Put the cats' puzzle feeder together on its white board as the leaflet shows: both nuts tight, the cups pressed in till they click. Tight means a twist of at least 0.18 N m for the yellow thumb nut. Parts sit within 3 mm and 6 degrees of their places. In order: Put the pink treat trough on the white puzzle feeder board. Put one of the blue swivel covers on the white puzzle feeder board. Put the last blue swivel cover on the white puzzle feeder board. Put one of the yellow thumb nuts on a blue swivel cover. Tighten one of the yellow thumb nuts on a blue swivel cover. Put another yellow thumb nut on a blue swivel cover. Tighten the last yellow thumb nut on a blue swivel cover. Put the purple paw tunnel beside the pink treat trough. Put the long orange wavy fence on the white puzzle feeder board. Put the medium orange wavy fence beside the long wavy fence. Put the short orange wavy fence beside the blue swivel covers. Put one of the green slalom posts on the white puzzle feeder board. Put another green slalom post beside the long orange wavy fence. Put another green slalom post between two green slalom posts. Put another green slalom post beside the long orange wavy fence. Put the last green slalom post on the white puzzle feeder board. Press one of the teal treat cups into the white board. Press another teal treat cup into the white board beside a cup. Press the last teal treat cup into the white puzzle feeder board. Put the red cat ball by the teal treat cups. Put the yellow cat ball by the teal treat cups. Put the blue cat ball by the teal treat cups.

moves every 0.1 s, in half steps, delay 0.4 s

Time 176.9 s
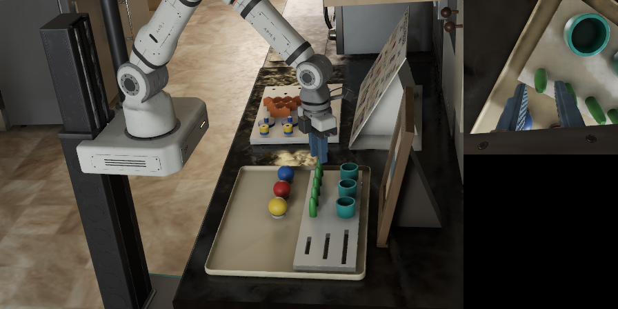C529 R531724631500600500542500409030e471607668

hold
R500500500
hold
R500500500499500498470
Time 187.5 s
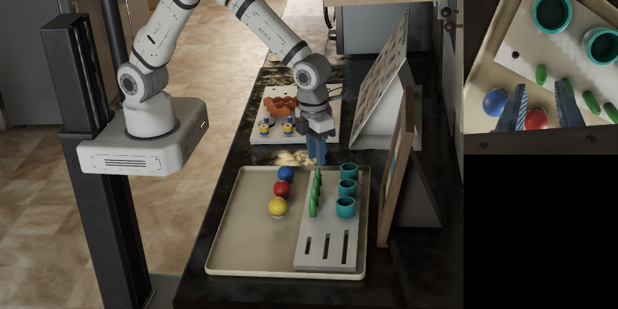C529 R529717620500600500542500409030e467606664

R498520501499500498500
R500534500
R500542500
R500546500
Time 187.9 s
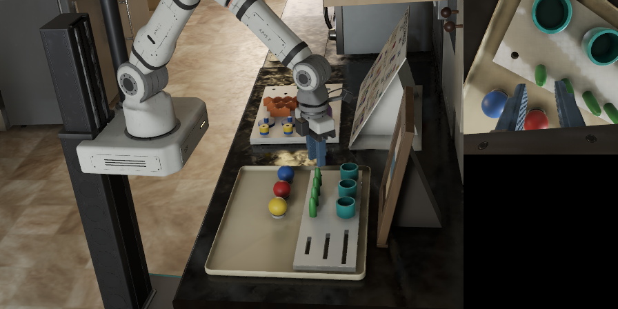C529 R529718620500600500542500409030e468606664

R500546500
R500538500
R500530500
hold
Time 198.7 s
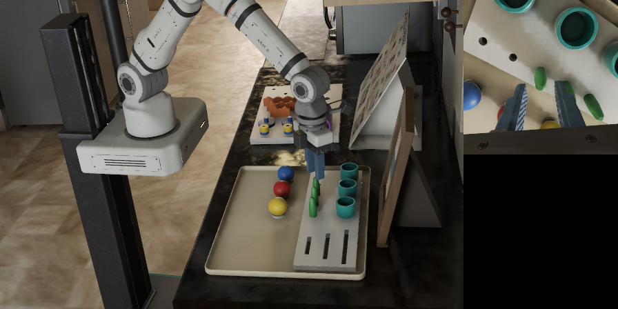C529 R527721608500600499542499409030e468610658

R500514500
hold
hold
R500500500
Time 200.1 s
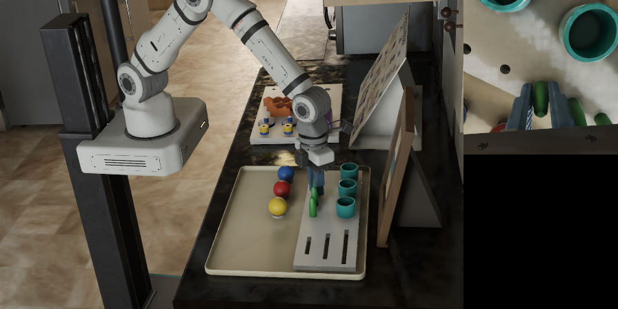C529 R527732608500600499542499409016e472615655

R498480501
R499458506
R499436516
R497426540500502500500
R494432572500504500500
R491448597500506500500
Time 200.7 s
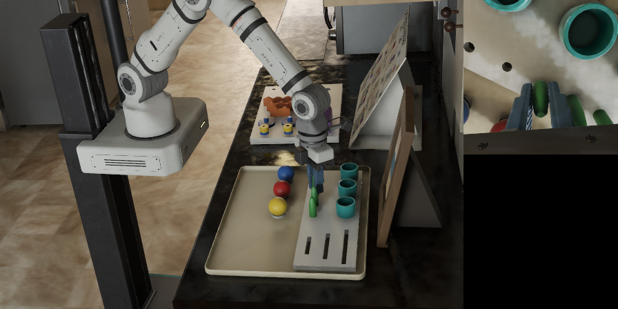C529 R526728609500600499542499409016e471612656

R492468612501510502500
R492484616501514502500
R492494616501514502500
R491498617502514499500
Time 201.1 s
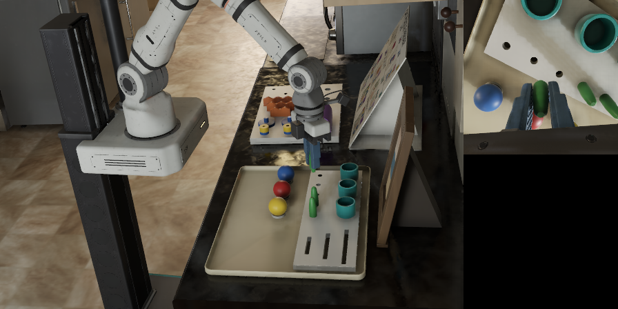C529 R526716619500600498540499408016e466605663

R489498618502514499500
R492498619503516500500
R494498618501516502500
R492500616500514500500
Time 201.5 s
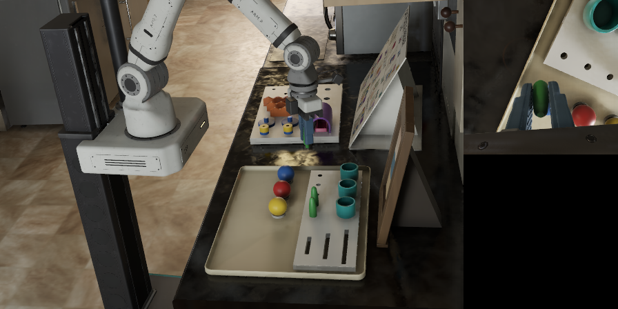C529 R524713645500600498530499405016e460596679

R491498617502514499500
R491498617502514499500
R494498618503516500500
R494498618501514502500
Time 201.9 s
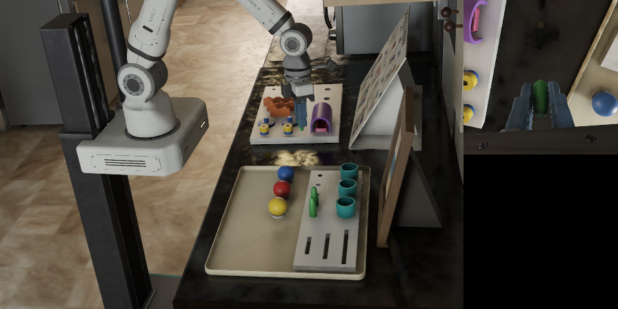C529 R523713666499600499521499402016e457593687

R492498619501514502500
R491498617502514499500
R492498619502516499500
R494498618502516499500
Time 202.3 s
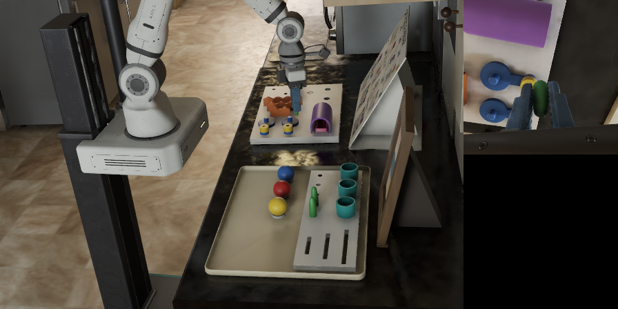C529 R521713690500600499511499401016e454591697

R494500618501514502500
R494500618503514500500
R494500618503514500500
R494506618502514499500
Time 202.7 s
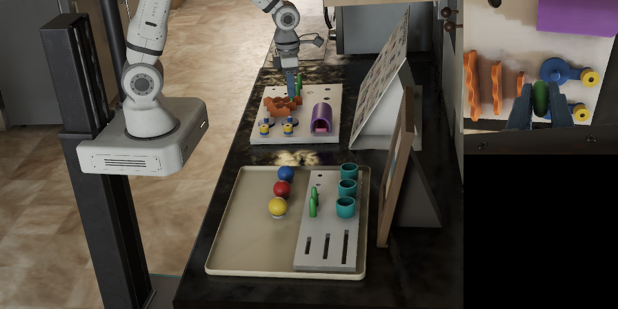C529 R519712716500600499499499400016e452590707

R494516618500514500500
R495534606500510500500
R495554586503506500500
R498560557
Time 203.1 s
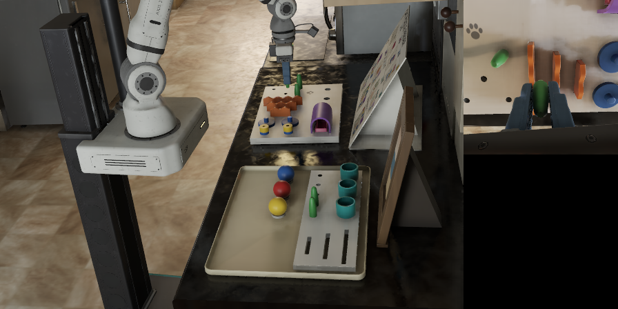C529 R517712737500600499491499400016e453591713

R500550527
R500532507
R500514500
hold
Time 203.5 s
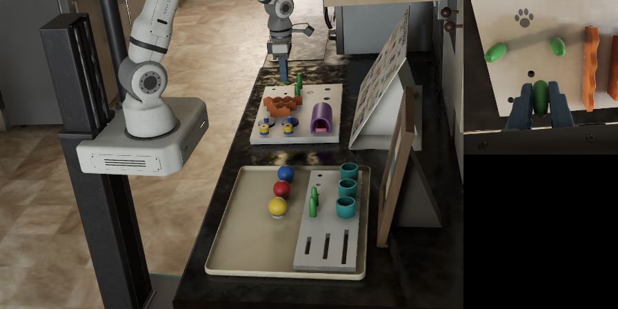C529 R516722758499600499484499401016e460597726

hold
R500500500
hold
R500504500
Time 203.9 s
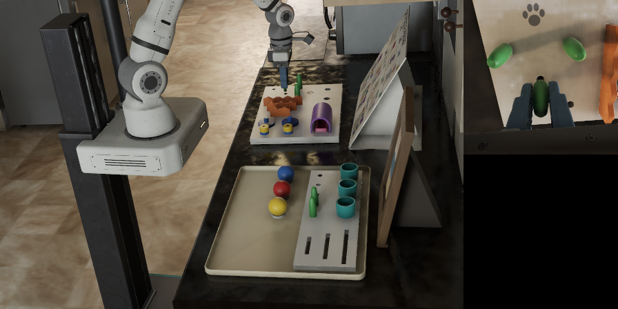C529 R516726759499600500484500401016e462598728

R498508501
R498512501
R500512500
R500512500
R500512500
R500512500
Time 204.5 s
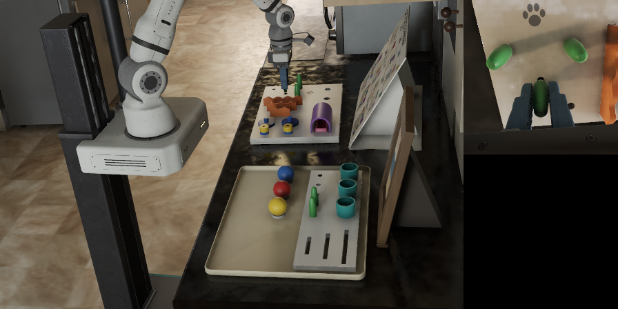C529 R516727759499600500484500401016e463599728

R500512500
R500510500
R500506500
hold
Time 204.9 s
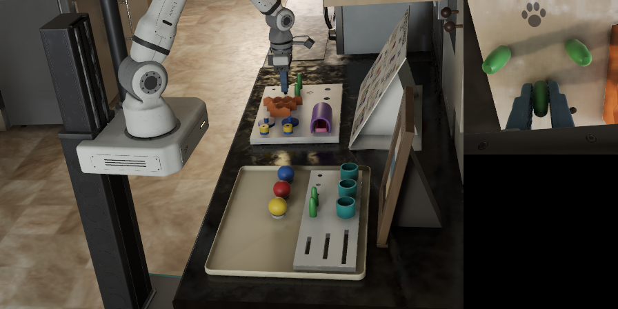C529 R516730759499600500484500401016e464600729

hold
R500500500
hold
hold
hold
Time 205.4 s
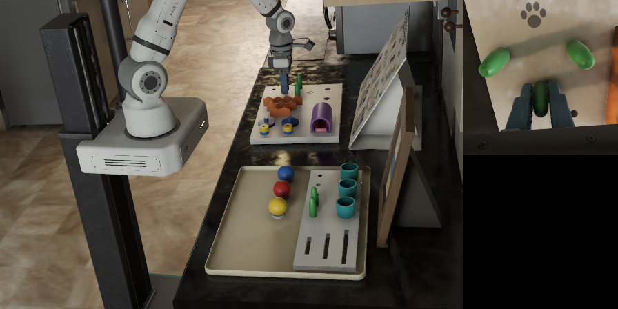C529 R516731759500600500484500401016e465600730

R500500500500500500515
R500500500500500500514
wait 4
R500494500
R500482500
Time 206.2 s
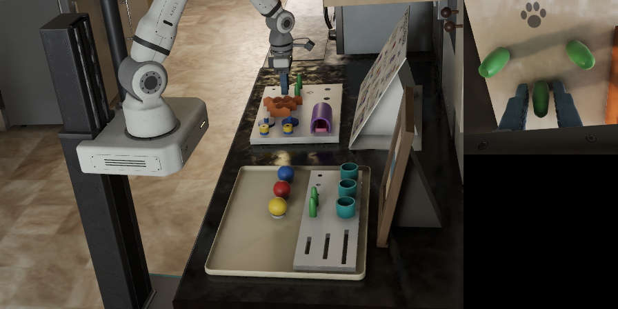C529 R516731759499600500484500401030e465601730

R500460500
R500430500
R500408490
R501400472
R503414445500498500500
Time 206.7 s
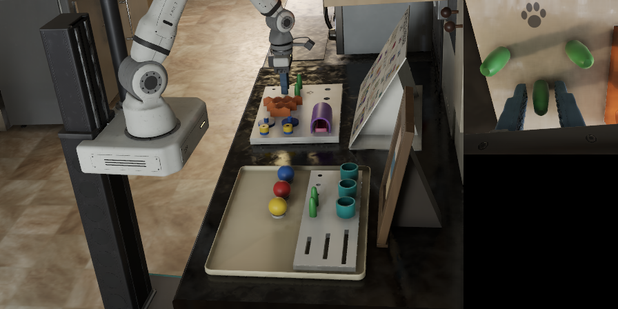C529 R516729759499600500484500401030e463599728

R505446414500494500500
R505478391498490501500
R506498382498488501500
R506504382498486501500
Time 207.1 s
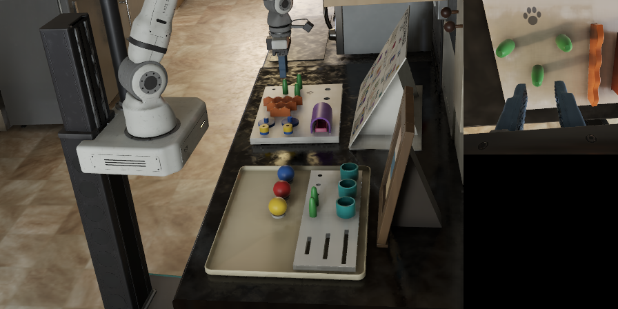C529 R516713756500600500484500401030e455593723

R505506381500486500500
R507504380499486498500
R507504380499486498500
R505504381498486501500
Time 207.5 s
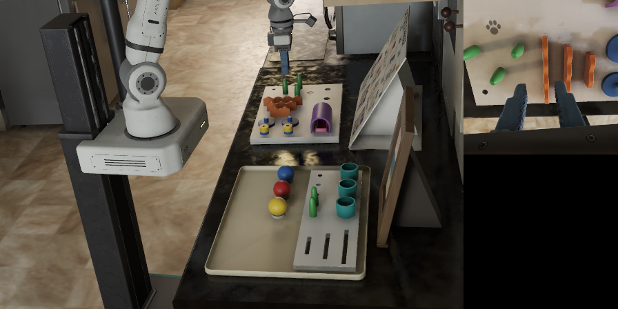C529 R517706737500600500490500400030e449589713

R507506380498486501500
R507506380497486500500
R507506380497486500500
R507504380499486498500
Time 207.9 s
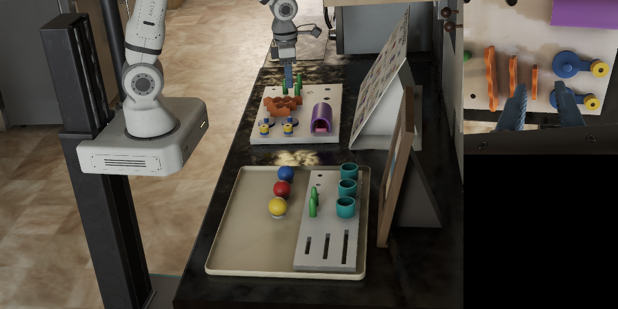C529 R518707710500600501501501400030e448588703

R507506380500486500500
R507506380498486501500
R507506380497486500500
R508504378497486500500
